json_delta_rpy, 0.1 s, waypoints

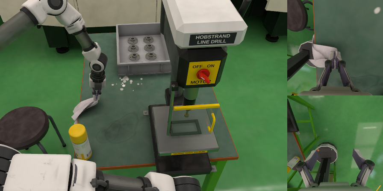R 680 -247 1047, 0 0 -100, 0 -100 0, 96. L 441 483 787, -17 0 -99, 98 10 -17, 2. Camera 592 -428 1732, 6 69 -72, 100 -9 0

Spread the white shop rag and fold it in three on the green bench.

{"right": {"position": {"x": -0.3, "y": -0.2, "z": 0.0}, "rotation": {"roll": 0.1, "pitch": 0.0, "yaw": 0.0}}, "left": {"position": {"x": 77.2, "y": 6.0, "z": 3.7}, "rotation": {"roll": -0.1, "pitch": -0.5, "yaw": 0.2}, "grip": 0.00}}
